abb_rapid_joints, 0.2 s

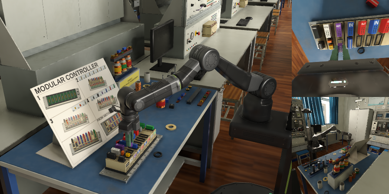R joints -56 68 36 0 76 54, 516 562 117, 0 0 -100, 3 -100 0, 13. Torso joints 488. Base. Camera -96 1613 886, 41 -81 -41, -89 -45 -1
MoveAbsJ [-56.1,68.1,35.5,-0.2,76.4,54.3], vmax, fine, tool0;
g_MoveTo 12.7;
Set_torso [488.5];
Set_base [0.0,0.0,0.0];

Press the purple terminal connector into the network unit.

MoveAbsJ [-56.1,68.3,35.5,-0.2,76.2,54.3], vmax, fine, tool0;
g_MoveTo 0.0;
